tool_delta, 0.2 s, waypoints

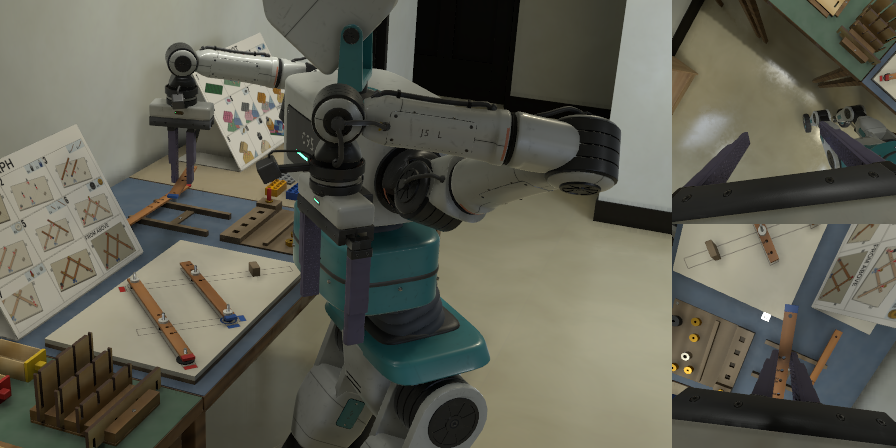R -303 802 2134, -1 100 1, -99 -1 10, 21. L 15 621 1192, 0 100 0, -41 0 91, 128. Base. Camera 942, 1 39 92, 100 -4 0

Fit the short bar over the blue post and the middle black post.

R563491501502502471479 L500500500 B500500500
